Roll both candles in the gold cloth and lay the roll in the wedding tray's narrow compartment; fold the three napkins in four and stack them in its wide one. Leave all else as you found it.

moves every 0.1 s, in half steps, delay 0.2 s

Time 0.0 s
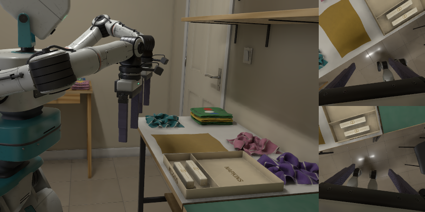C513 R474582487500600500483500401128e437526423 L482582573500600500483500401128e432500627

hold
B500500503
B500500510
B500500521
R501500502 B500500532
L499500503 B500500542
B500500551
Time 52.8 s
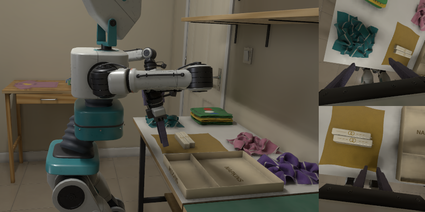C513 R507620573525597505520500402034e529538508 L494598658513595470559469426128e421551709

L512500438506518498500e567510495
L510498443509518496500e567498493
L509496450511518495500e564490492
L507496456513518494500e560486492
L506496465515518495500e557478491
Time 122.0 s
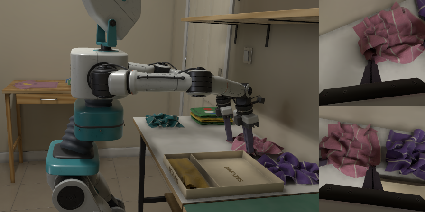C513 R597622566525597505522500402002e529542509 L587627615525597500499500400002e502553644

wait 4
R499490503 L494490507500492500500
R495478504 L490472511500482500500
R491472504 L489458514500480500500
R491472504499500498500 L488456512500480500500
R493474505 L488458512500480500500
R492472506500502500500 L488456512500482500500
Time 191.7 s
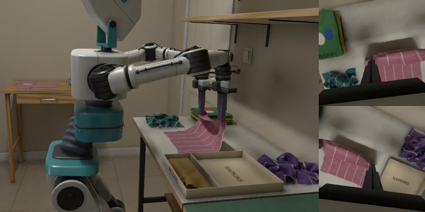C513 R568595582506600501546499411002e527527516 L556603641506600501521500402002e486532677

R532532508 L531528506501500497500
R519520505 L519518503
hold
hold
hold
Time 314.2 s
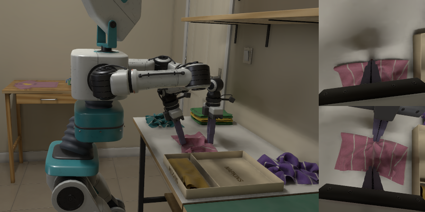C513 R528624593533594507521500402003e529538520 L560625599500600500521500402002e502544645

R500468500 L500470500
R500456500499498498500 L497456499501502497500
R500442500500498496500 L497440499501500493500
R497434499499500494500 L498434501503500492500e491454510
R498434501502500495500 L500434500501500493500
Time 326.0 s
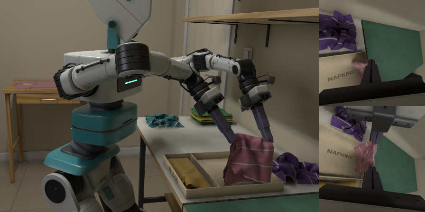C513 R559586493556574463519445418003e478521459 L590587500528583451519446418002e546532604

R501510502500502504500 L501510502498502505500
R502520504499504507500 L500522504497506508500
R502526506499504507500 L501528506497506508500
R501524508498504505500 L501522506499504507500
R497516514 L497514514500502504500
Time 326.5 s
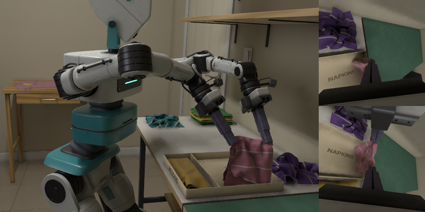C513 R559589494552576462519446418003e480522460 L590590501523583450519445418002e546534605

R495508524501500502500 L495508524499502503500
R493504529501500502500 L493506529499502503500
R493504529 L493504529
R494504527499502503500 L495504528501502502500
R492504527 L494502527
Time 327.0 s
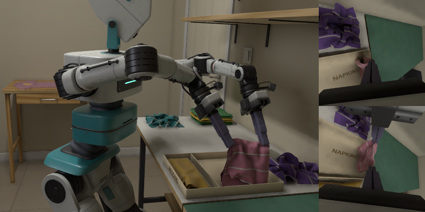C513 R558592499550577461519446418003e484523464 L589593506519583448519445418002e548537610

R495502528 L492504527499500503500
R493502529 L493504529499500503500
R493504529499502503500 L493504529
R494504527 L493502525501502502500e500496524
R496502517 L497502514e499496513
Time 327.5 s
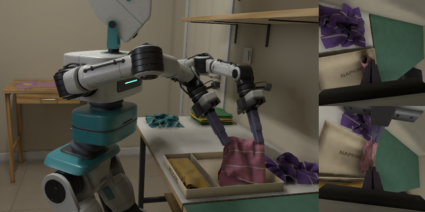C513 R556593508548578459519446418003e488523471 L587594515518584448519445418002e548538620

Le499494503
L500502500
hold
hold
hold
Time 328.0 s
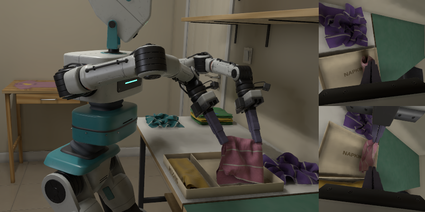C513 R556594510547578459519446418003e489523473 L586594517517584448518446418002e548537622

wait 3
R498506512 L497504514
R495510524 L494510527
R492514532 L495514533498498501500
R494514531 L494516531
R494518527 L492518527
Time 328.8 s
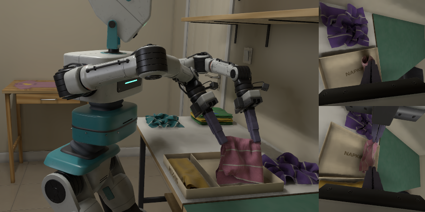C513 R555595513547578459519446418003e491524476 L586596520517584448519445418002e548538627

R493522525497500499500 L493522525498502501500
R493524525496500500500 L495524524
R494524527 L496524526496500502500
R493524525498500501500 L495524524496500500500
R495524524496500502500 L493524525
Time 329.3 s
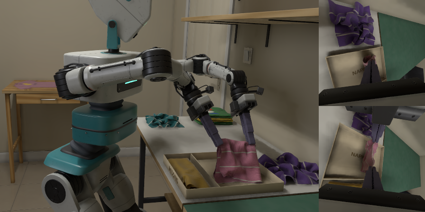C513 R553600520548577458518444419003e494526482 L584601527517583447519444419002e547540633

R495524524 L494524522498502501500
R494526522498500501500 L496526521497502503500
R495528519497502499500 L495528519
R495528519 L495526519496500502500
R495526519498500501500 L494528522
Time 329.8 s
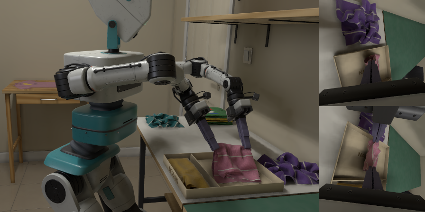C513 R552607527547576455519442421003e498531491 L583608534515581444519442421002e545545642

R496526521498500501500 L494528522496502502500
R496528521498500501500 L496528521
R495528519498500501500 L496526521498502501500
R495526519497500499500 L495526518498502501500e493504518
R495526519497500499500 L495526518497500499500
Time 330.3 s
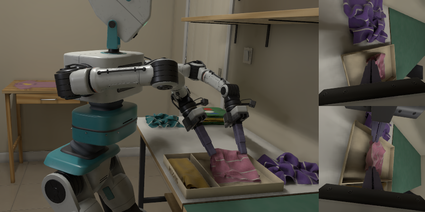C513 R551614532546576453518441422003e500535496 L582615539514580442519440422002e544549647

R495526518497500499500 L497526519497500499500
R496524517 L496524517
R498516512 L498516510
L499506503
hold
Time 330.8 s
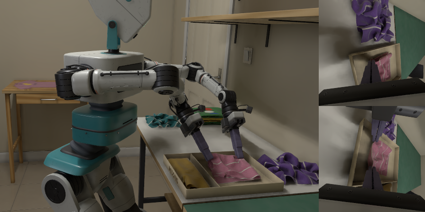C513 R550621537547574452517439423003e501540503 L580622544513579440518438423002e542551651

hold
R500498500498500501510 L500500500500500500510
R498500501498500501511 L501500502500498500512
R498500501498500501500
R497498503498500501505 L499498503499500498515
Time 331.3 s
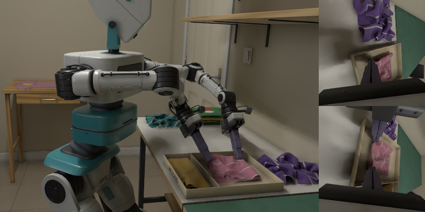C513 R549622537546574451518439423004e502540504 L580623544514579440518439423002e542552652

R495488513 L494488511
R492478521 L492478521
R494482516e501508502 L496482515
Re502526488 L498494505
R501500497500500500503e502530488 L500500500501500502503
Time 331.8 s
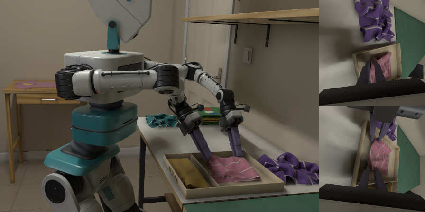C513 R548619540546574451518438424017e502540506 L579620548515579440518438423017e540550655

R496490506e501520497 L497492508
R491478519500500500505 L493476518500500500505
R493468518507500501500 L491464519504500500500
R496460511514500503505 L494462511512500503505
R497458503517500504500 L496460502518500505500
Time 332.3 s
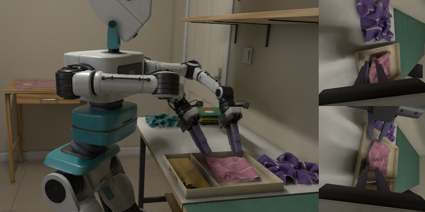C513 R547616542546574451518438424025e502544505 L578617549514579440518438423025e539549657

R496460502517500504500 L498460501519500505500
R499472503512500503500 L497472503512500503500
L498488501
hold
hold
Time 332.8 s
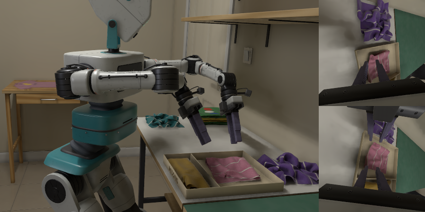C513 R546606544544582462520450416030e501538497 L577607551512586451520450416030e541543654

R510498472508504499500 L512502497508500499500
R520496441515508500500 L522504495515500500500
R526496425520510500500 L525502491518500501500
R526496430519508498500 L521502493519498498500
R525494432519508498500 L522502495519498498500
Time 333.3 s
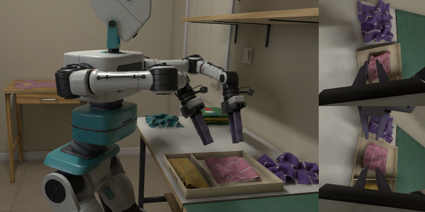C513 R548606538543583465517455413030e499538490 L579607551512589456520454413030e543542650

R524494431519508498503 L524502494517498499503
R524496431518508501500 L524504494517498499500
R528496433518510501500 L522502495519498498500
R536496438517512499500 L522502495519500498500
R543498442515512500500 L521504493517500499500
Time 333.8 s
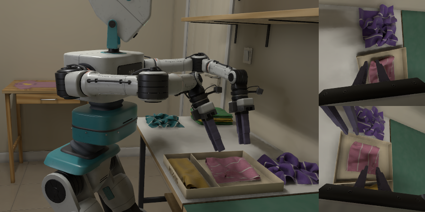C513 R556604517540589479509473404033e489540466 L586608549512596473521471407030e547538634

R546498445515512500500 L521508493517498499500e504488444
R547498447515514500500 L521508493517498499500
R547500447515514500500 L521504493519500498500
R549498446515514500500 L522506495519500498500
R549498446517514499500 L521506493517500499500
